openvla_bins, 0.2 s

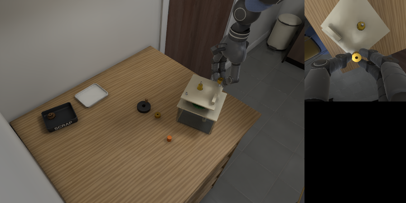R 261 -84 845, -4 67 74, -28 -72 64, 15, tips 0 -19 176, 15 18 178, -15 18 178. Base. Camera 754, 3 -67 -74

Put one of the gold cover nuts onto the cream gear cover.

129 127 129 128 128 128 1 128 128 128 128 128 128 128 128 128 128 128 128
